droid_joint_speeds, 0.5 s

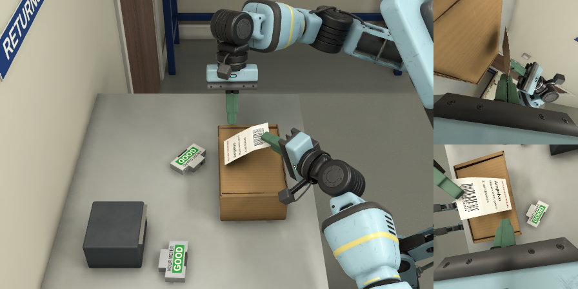R joints 138 14 -79 51 108 -97 -49, 643 -73 145, -1 34 -94, 100 2 0, 0. L joints 117 42 -73 121 -137 36 153, 565 8 154, 61 -77 -19, 31 1 95, 0. Torso joints 295. Base. Camera 660 844 935, 1 -72 -69, -100 -1 -1

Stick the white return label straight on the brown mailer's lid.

[-0.01, -0.13, -0.01, -0.07, -0.01, 0.05, 0.05, 1.00, -0.46, -0.04, 0.26, 0.13, -0.22, 0.14, -0.12, 1.00, 0.000, 0.000, 0.000, 0.000]
